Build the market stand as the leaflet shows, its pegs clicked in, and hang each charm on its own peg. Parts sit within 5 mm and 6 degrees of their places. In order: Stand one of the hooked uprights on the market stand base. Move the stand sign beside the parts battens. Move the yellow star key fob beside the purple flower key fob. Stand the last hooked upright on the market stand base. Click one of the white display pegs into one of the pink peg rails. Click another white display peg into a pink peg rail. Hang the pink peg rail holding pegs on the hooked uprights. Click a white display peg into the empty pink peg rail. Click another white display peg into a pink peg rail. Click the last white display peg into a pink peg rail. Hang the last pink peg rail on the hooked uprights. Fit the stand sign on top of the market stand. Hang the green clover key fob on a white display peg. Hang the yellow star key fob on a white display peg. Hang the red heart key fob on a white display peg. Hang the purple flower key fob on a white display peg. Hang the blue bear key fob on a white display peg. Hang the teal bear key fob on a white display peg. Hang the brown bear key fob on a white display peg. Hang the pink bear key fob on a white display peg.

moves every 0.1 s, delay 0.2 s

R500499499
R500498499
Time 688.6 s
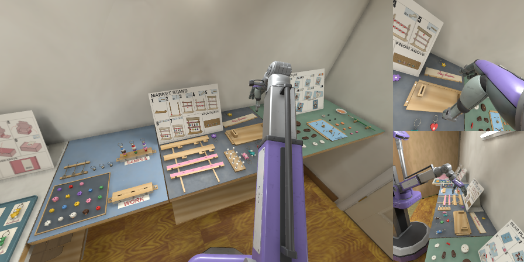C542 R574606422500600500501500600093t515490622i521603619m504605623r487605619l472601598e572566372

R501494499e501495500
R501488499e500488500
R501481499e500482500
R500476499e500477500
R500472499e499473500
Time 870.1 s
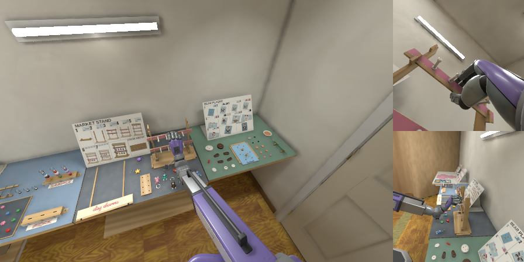C543 R460669418468500595494400498022t515528622i521565623m504565623r487564620l472560608e491684350

Rt500499500i500501500l500502500
Rt500495500i500507500m500505500r500505500l500506500
Rt500493500i500512500m500508500r500510500l500510500
Rt500491500i500510499m500511500r500513500l499515499
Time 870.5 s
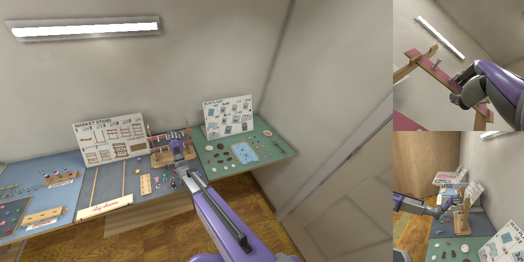C543 R460669418468501595494400499026t515526622i521567623m504566623r487565620l472563608e491684350

Rt500490500i500509499m500511500r500512500l500515499
Rt500490500i500508499m500511500r500511500l501514498
Rt500489500i500510500m500511500r500511500l501512497
Rt500489500i500510499m500511500r500511500l500510497
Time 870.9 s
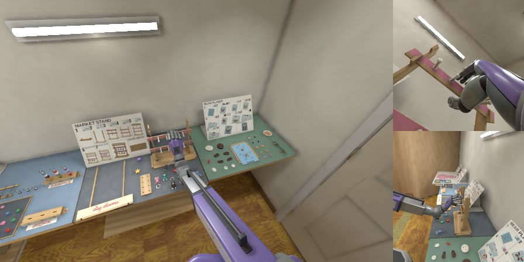C543 R460669418468501595494400499050t515515622i521580623m504579623r487580620l472580607e491684350

Ri500507499m500508500l500507498
hold
hold
hold
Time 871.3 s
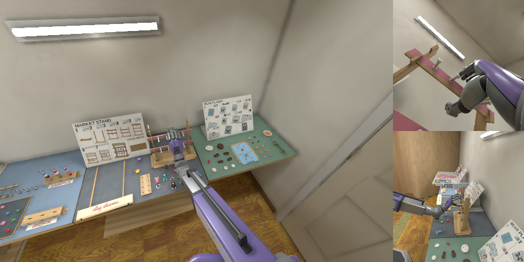C543 R460669418468501595494400499073t515503622i521591622m504592623r487592620l472592603e491684350

R501500498
R502500495
R504500489
R507500481
R509500472
R506502466498498501500
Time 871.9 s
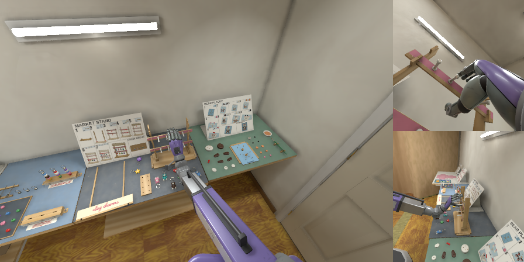C543 R460669416468501595494400499074t515503622i521592622m504592623r487592620l472592603e492684348

R499505462496494501500
R487510462492489502500
R475514463487485502500
R466518465482482501500
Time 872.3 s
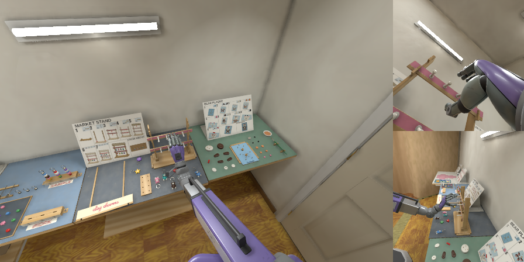C543 R462670404465503594495400501074t515503622i521592622m504592623r487592620l472592603e495684337

R461519465479481499500
R459518466477481497500
R457517466475483495500
R457517467474485493500
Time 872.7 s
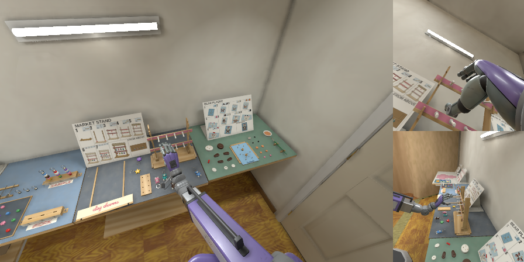C543 R449677390446521581494402521074t515503622i521592622m504592623r487592620l472592603e493681325

R455517467473486491500
R455517468473489489500
R454516469474491487500
R454516468476494486500
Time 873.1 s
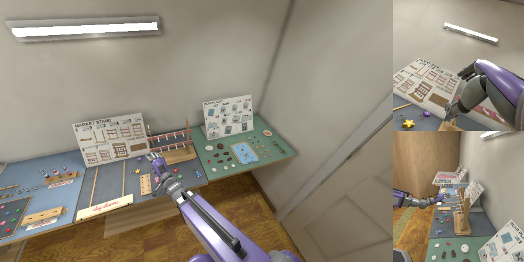C543 R432685377434550556479416550074t515503622i521592622m504592623r487592620l472592603e487673317

R456515469479496485500
R457516469480498484500
R457515470482501483500
R455517468483504482500
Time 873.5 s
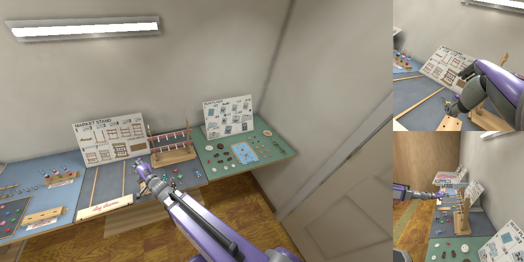C543 R415693365442575530461441571074t515503622i521592622m504592623r487592620l472592603e475663314

R453518465484507480500
R453520464486508479500
R454520464488509478500
R457520466490510479500
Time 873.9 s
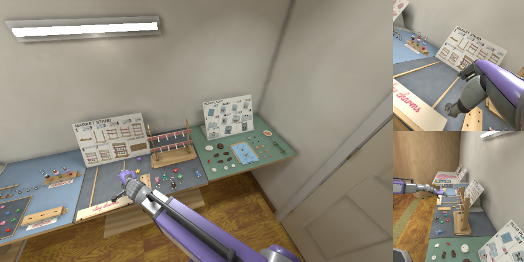C543 R398700353463592512453471583074t515503622i521592622m504592623r487592620l472592603e453656309

R463519468493510481500
R472515474496508485500
R482510482498506490500
R490505490499503495500
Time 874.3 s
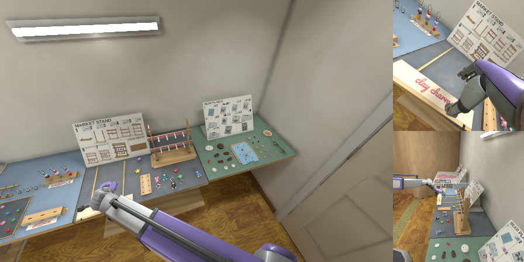C543 R382708339491600502460495592074t515503622i521592622m504592623r487592620l472592603e424655302

hold
hold
R501500499500500500500
R501500499
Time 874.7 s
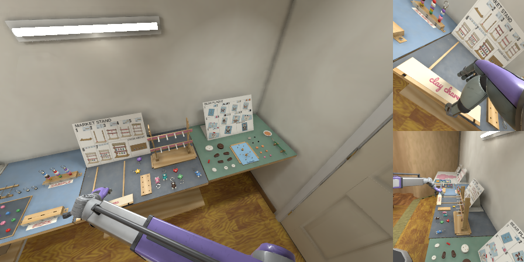C543 R377711334500600500465500594074t515503622i521592622m504592623r487592620l472592603e414656298

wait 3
R501504499
R501509499
R501516499499500500500
R500519499
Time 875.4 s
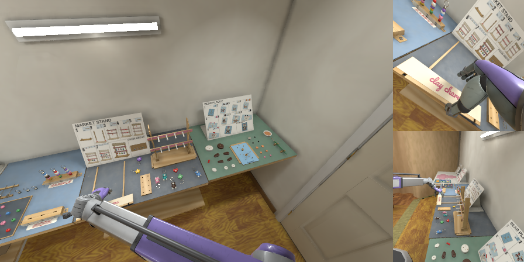C543 R378712334500600500465500594074t515503622i521592622m504592623r487592620l472592603e414656298

R500520499
R501518499
R501512499
R501507499
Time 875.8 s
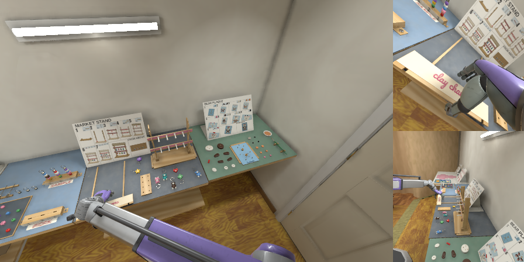C543 R377719334500600499465501594074t515503622i521592622m504592623r487592620l472592603e413662299

hold
hold
hold
Rt500502500i500498501m500499500l500499501
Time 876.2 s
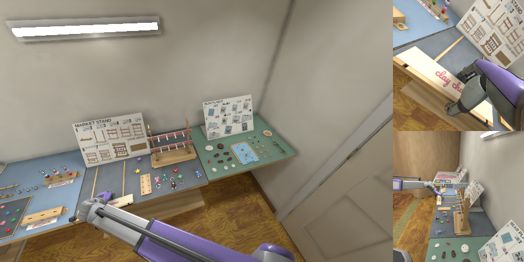C543 R378722334500600499465501594074t515503622i521592622m504592623r487592620l472592603e414665299

Rt500506500i500495501m500495500r500497500l500496502
hold
Ri500495500m500495500r500497500l500496501
Ri500496500m500495500r500497500l500496501
Rt499501500i500497500m500495500r500497500
Rt499502500i500495500m500495500r500497500l500501500
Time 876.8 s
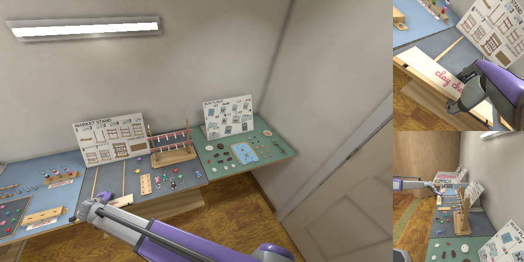C543 R378722334500600499465501594064t516508622i521586623m504588623r487590620l472588605e414665299

Rt500503500i500495500m500495500r500497500l500501500
Rt500503500m500495500r500497500l500500501
Rt500504500i500496500m500495500r500496500l500497501
Rt500499500i500495500m500495500r500496500l500496501
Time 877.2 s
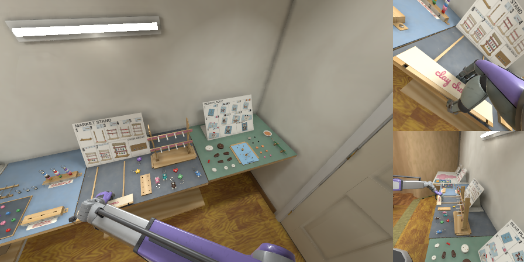C543 R378722334500600499465501594056t515510622i521581623m504581623r487586620l472587605e414665299

Rt500500499i501500500m500499500r500495500l500495501
Rt501510499i500497500m500498499r500493500l500493501
Rt501519497i500494500m500497499r500492500l500493501
Rt501523496i499489499m500494499
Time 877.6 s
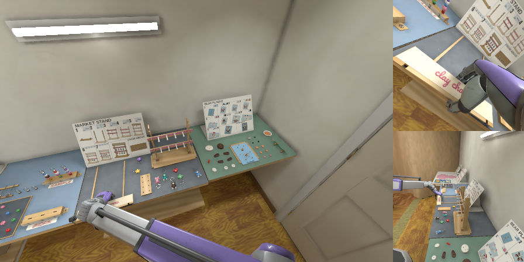C543 R378722334500600499465501594053t515510622i521578623m504578623r487581620l472583606e414665299

R500498499r500496499
R501495500500500501500t500521495i500487498m500491498r501495499l500498501
R502488502501497502500
R504480505502494504500r501496499
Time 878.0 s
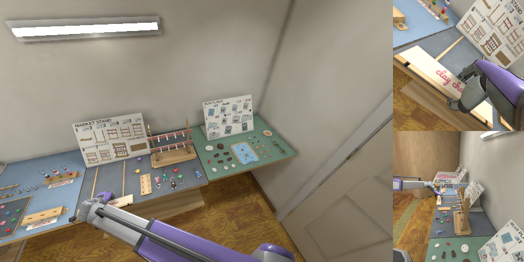C543 R377722334500600499465501594050t516514622i520579623m504579623r487578620l472576607e413665299

R507472510504489508500i500487499r500496499
R511466515507485511500
R516463520511482513500
R519462522515481514500
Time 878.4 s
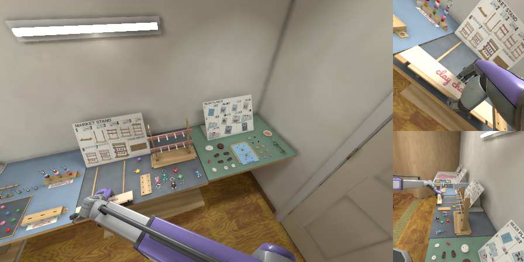C543 R378715337495600501458497591050t516514622i521579623m504578623r488578619l472574608e419660300

R522462523518481514500t498521495r501497500
R525462523520482512500
R528463524522485511500
R530465524524487510500
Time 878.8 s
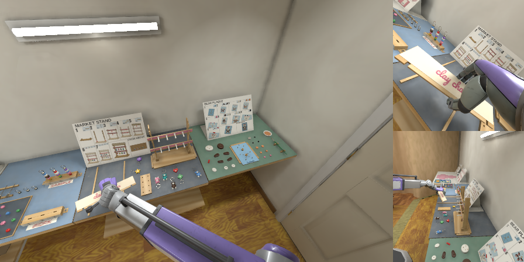C543 R384700346476596515440473575050t516514622i521579623m504578623r487578619l472574608e438654305

R531469521524490509500
R532471521524493508500
R533473522524496507500
R536473524524498506500
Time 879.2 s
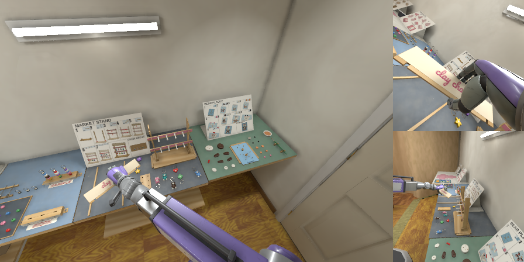C543 R395686356459583537433445550050t515514622i521579623m504578623r488578620l472574608e456653310

R541473527524501506500
R543473528524503507500
R545474530523506507500
R545475531521508508500
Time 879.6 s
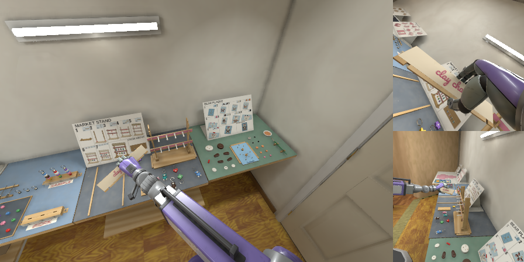C543 R408674367451564559437427527050t515514622i521579623m504578623r488578620l472574608e471654314

R546476532518509509500
R546478533516510510500
R546479534513511512500
R545479535511512514500
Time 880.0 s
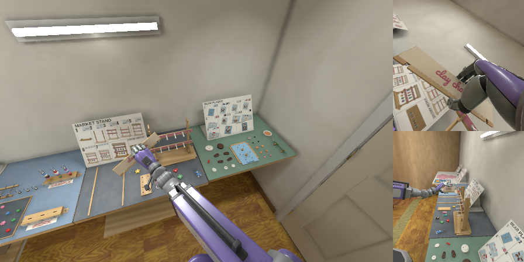C543 R428662381452537579448415508050t515514622i521579623m504578623r488578620l472574608e485658321

R544479536509512516500
R543480537507512518500
R541481537505511520500
R538483536503509521500
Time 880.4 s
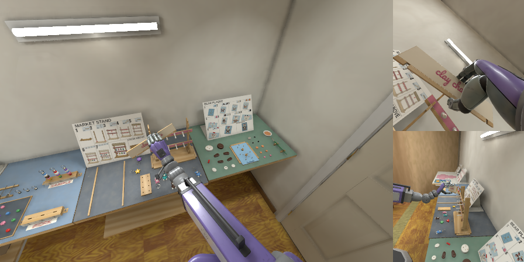C543 R443654394458519589463407503050t515514622i521579623m504578623r488578620l472574608e490660328

R531486530502507519500
R524489525502506516500
R515492516501504511500
R509496509501502507500
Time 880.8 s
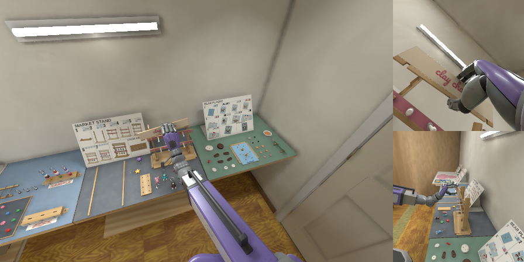C543 R458646408466505594489401501050t515514622i521579623m504578623r488578620l472574608e493663338

R504498503
hold
hold
hold
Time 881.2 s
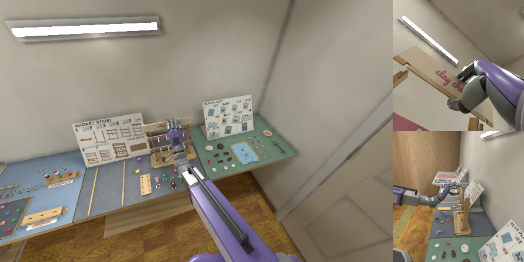C543 R462644412469500595499400500050t515514622i521579623m504578623r488578620l472574608e493663343

hold
R500500502501500500500
R500500505
R499500509502499500500
R498500510
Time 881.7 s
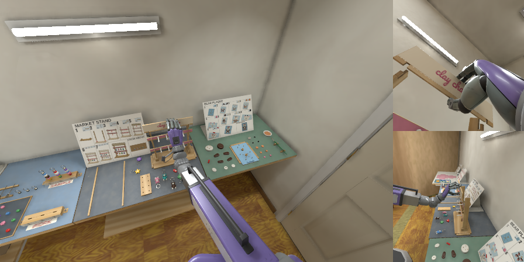C543 R462644413469499595500400499050t515514622i521579623m504578623r488578620l472574608e492663343

R497503509
R498505506
R500508503
R501509500
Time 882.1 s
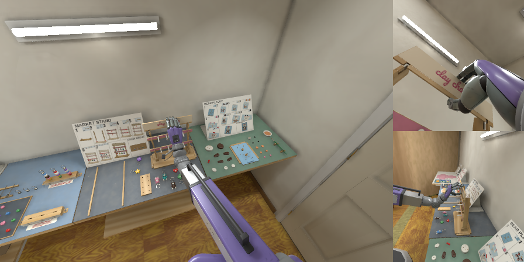C543 R461645417468498595500400498050t515514622i521579623m504578623r488578620l472574608e492665348

R501509499
R501508498
R500506498
R500505498
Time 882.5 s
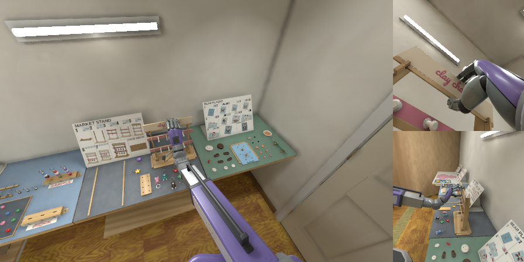C543 R460648418468498595500400498050t515514622i521579623m504578623r488578620l472574608e491667349

R500503499
hold
hold
hold
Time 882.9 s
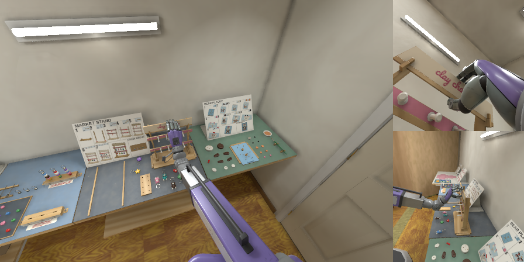C543 R460650418468498595499400498050t515514622i521578623m504579623r488579620l472574608e491669349

Rt500511498i500493499m501496499r500498500
R501500498t499500500i500499500m500499500r500500499
Rt500499500i500501500m500501500r500501500l500501500
hold
Rt500499500i500501500m500501500r500501500l500502500
Rm500501500r500501500l500502500
R501500499t500495500i500505500m500505500r500505500l500505499
Rt500493499i500508500m500508500r500509500l501509498
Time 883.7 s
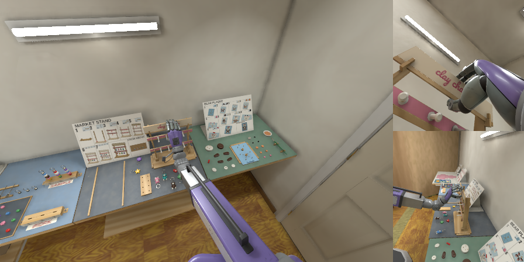C543 R460650417468498595499400498054t515512623i521581623m504581623r488581620l472576608e491669349

Rt500493500i500508500m500509500r500509500l500513497
Rt500497500l500511497
Rt500499500
Ri500501500
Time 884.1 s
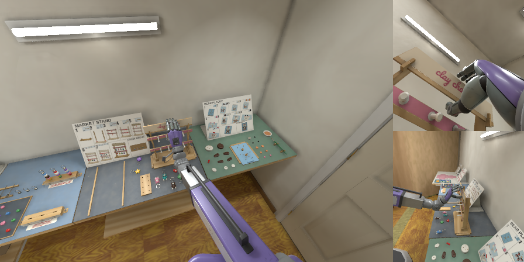C543 R460650418468498595499400498070t515505622i521589623m504589623r488589620l472587605e491670349

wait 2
R502500496
R503500491
R506500484
R508499476
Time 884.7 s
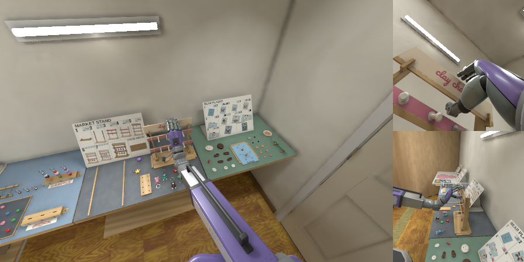C543 R460650417468498595499400498071t515504622i521590623m504591623r488591620l472591604e491670347

R509499474
R507499478
R505500487
hold
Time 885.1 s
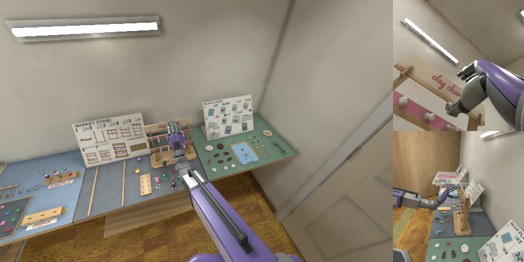C543 R463650410468498595500400498071t515504622i521590623m504591623r488591620l472591604e494669341

hold
hold
Rm500499500
Rt500497500i498504499m500488498r500495500l500499500
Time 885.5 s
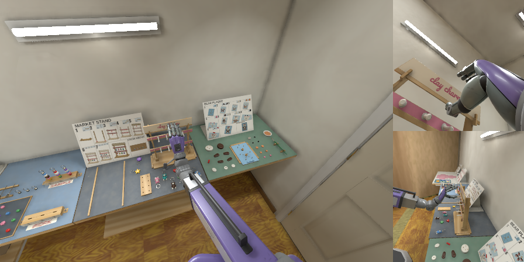C543 R464650407468498595500400498071t515504622i521590623m504591623r488591620l472591604e495669338

Rt500492501i496509498m501466489r500473495l502485503
Rt500488500i495511497m502455475r501454481l505462497
Rt500489500i496509497m502462469r503452465l508449479
Rm501481481l508460469
Rm501494492r503487478
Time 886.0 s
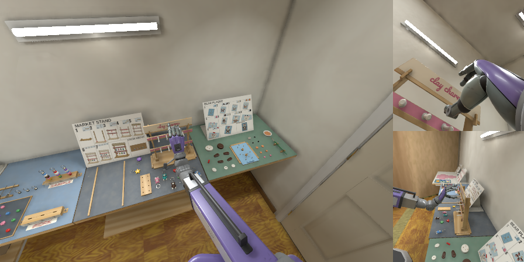C543 R464650407468498595500400498066t515497623i518598620m504558612r486563614l474574606e495669338

Rm500496493r500497495l502496487
Rr500499497l502499494
R501502497499500499500t500504500i500497501r500499496l502499495
R500506495497501499500t500507500i500494502
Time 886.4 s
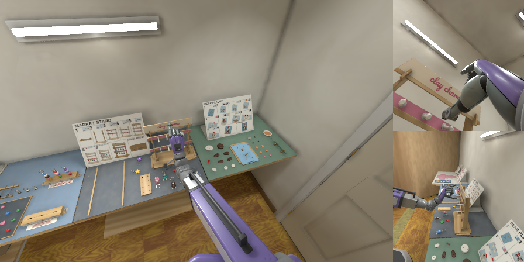C543 R464650407468498595500400498066t515490622i515603619m506538591r491533582l480534576e495669338

R499514491493502496500t500510500i500491503
R497523488489502493500t500510499i499490502
R497534487484503487500t500509498i499490497
R496542488479503481500t500510491i500490491
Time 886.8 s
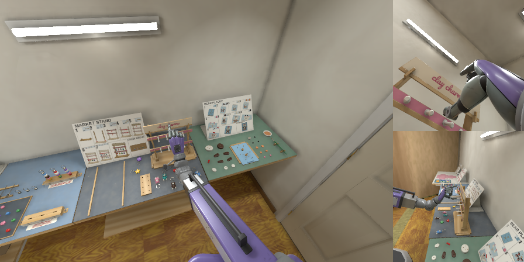C543 R463653405469503595497400502055t515497623i515597620m506536587r491532579l482533571e494669336

R497546491477502475500t501510486i501490486
R498545495477500473500t501509487i502490487
R500544498477498472500t501509492i501496493
R501543498477495471500t501505497i501496497
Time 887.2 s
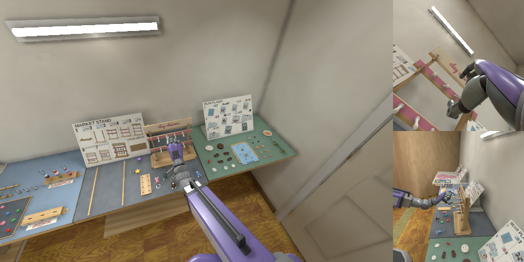C543 R462669401477532592475407527034t515511614i515583613m506536587r491532579l482533571e496668327

R504540497478493473500t500503499i500501500
R505537495478491475500t500503499i500497498m500500499r500499498l500499499
R507535492478490478500t500501499i500498499m500501500r500500499l500499500
R509533488477489480500t500502499i500499499r500500499
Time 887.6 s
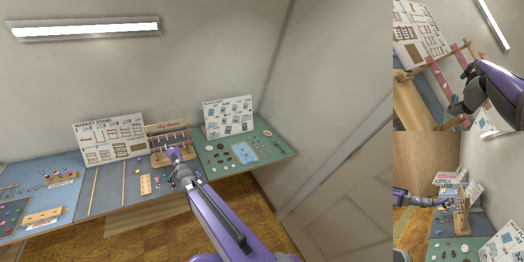C543 R463688400491563577442434548023t517518606i517578606m506536587r491532579l482533571e498663328

R512532483476488483500t501506498i501494498m501499498r500499497l501500498
R515531476474486485500t500501500i500499500m500500501r500500499l501501500
R518529472473487488500t501505499i501494499m500499498r500499498l501500499
R518525471474489491500t500497500i500502501m500501502r500500501l500501502
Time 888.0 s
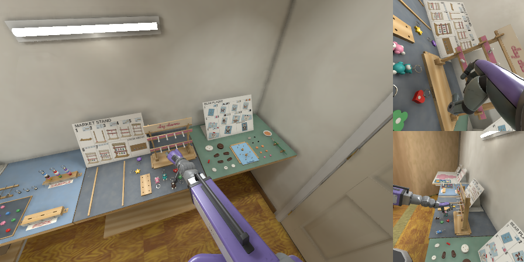C543 R466702396502584554421468552019t517522605i517576604m506536586r491531578l482532570e500659333

R515519475479492494500m500501501r500500501
R511512482486495497500i499503501
R507505489492498499500
hold
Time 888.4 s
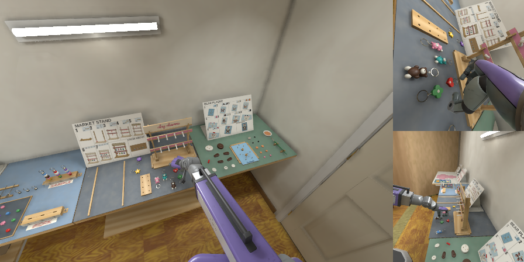C543 R473713384509597524410497544019t517521605i517575605m506536587r491531578l482532570e506657338

R501500498
hold
hold
hold
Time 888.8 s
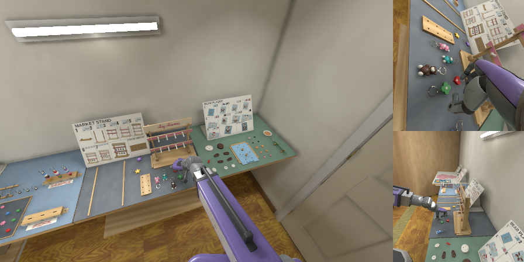C543 R475714382509598519410500543020t517521605i517575605m506537587r491531578l482533570e506657339

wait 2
R500504499
R500509499500499500500
R500517498
R500522498
R500522499500499500500
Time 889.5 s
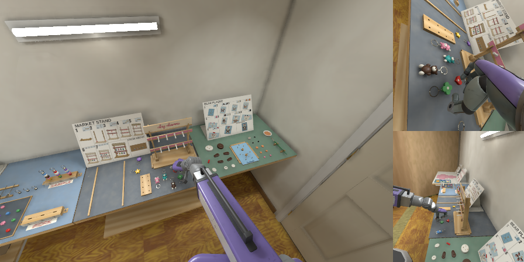C543 R474716382509598519410500543020t517521605i517575605m506537587r491531578l482533570e506658339

R501520499
R501515499
R501510499
hold
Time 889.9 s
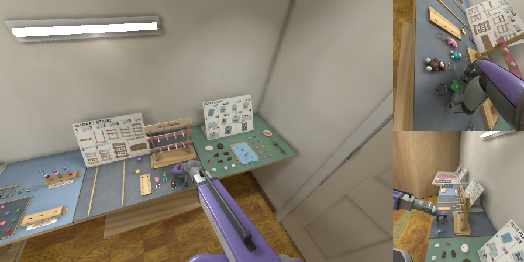C543 R474725381509598519409500542020t517521605i517575605m506537587r491531578l482533570e506665340

R501501499
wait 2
Rt500503499i500497500
Rt500505499i500495500
Ri501495500
